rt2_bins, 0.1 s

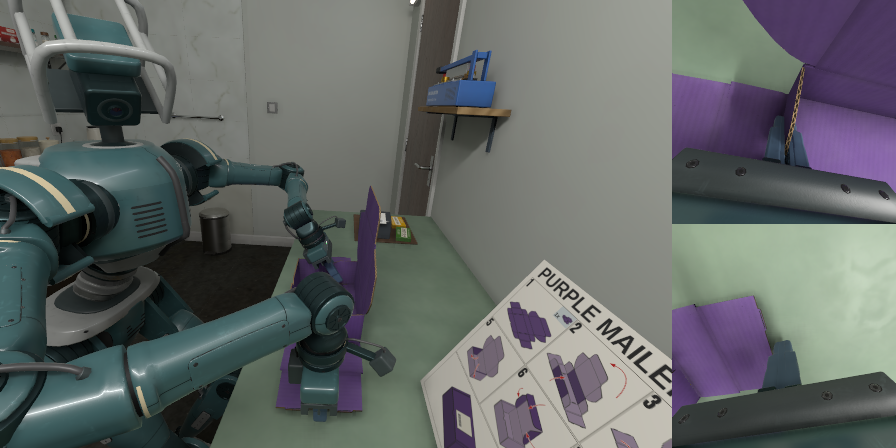R 504 -245 30, 0 7 -100, 11 -99 -7, 0. L 482 166 23, 53 5 -85, 11 -99 0, 2. Base. Camera 549 -580 469, -10 93 -36, 99 12 5

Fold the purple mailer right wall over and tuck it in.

0 128 128 128 128 128 128 255 128 128 128 128 128 128 252 128 128 128
